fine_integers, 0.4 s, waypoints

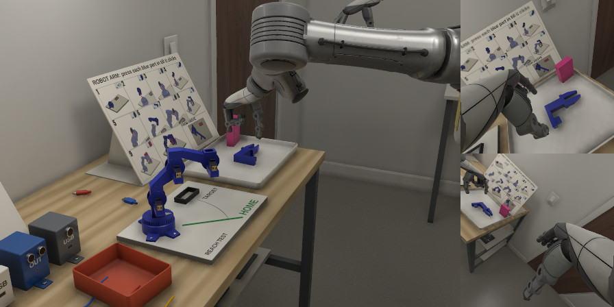R 498 -362 301, 0 0 -100, 96 29 0, 104, tips 9 -10 133, 25 112 135, 6 113 135, -11 113 131. L 652 108 103, -1 -17 -99, -100 3 1, 51, tips 11 -5 134, 16 -97 136, 7 -47 80, -11 -44 71. Camera 52 1268 545, 45 -81 -36, -88 -48 0
49849,-36243,30087,18706,25213,68,10370,877,-990,13309,2486,11225,13492,648,11268,13534,-1136,11308,13134,65188,10751,10322,20968,-21578,1734,5136,1109,-461,13354,1639,-9740,13561,707,-4696,7973,-1054,-4379,7144

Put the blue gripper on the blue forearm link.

49840,-36174,30134,18702,25210,65,10370,878,-985,13311,2491,11221,13493,655,11266,13535,-1140,11305,13136,65275,10431,2106,21046,-21558,1843,5114,1159,-439,13357,1639,-9754,13561,704,-4718,7951,-1052,-4379,7153
